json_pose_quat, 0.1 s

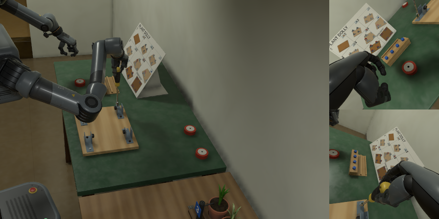R 593 -43 1045, -4 3 -100, 74 67 -1, 24, tips 20 27 126, 25 67 126, 6 68 121, -14 43 56. L 495 372 946, 1 1 -100, -86 50 0, 8, tips 17 -29 107, 25 -64 109, 6 -44 75, -13 -40 67. Base. Camera -148 -1535 2022, 47 67 -58, 85 -52 9
{"right": {"position": [0.593, -0.043, 1.045], "rotation": [0.023, -0.407, -0.913, -0.007], "gripper": 0.024, "thumb": [0.020, 0.027, 0.126], "index": [0.025, 0.067, 0.126], "middle": [0.006, 0.068, 0.121], "ring": [-0.014, 0.043, 0.056]}, "left": {"position": [0.495, 0.372, 0.946], "rotation": [0.006, -0.498, 0.867, 0.002], "gripper": 0.008, "thumb": [0.017, -0.029, 0.107], "index": [0.025, -0.064, 0.109], "middle": [0.006, -0.044, 0.075], "ring": [-0.013, -0.040, 0.067]}, "base": [0.000, 0.000, 0.000]}

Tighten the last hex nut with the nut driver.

{"right": {"position": [0.595, -0.043, 1.047], "rotation": [0.026, -0.166, -0.986, -0.004], "gripper": 0.009, "thumb": [0.024, 0.069, 0.108], "index": [0.023, 0.043, 0.117], "middle": [0.006, 0.049, 0.112]}, "left": {"position": [0.495, 0.373, 0.945], "rotation": [0.005, -0.498, 0.867, 0.001], "index": [0.026, -0.064, 0.109]}}
